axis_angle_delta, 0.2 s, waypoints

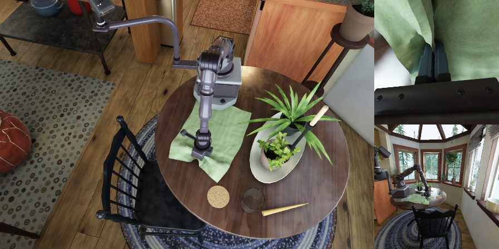R 380 -64 753, 0 0 -100, -91 40 0, 2. Camera 859 -102 1804, -52 -3 -86, -8 100 1

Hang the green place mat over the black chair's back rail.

position: 0.0 -0.5 2.7; rotation: -0.10 -0.25 -0.96 2.6; gripper: 0.0
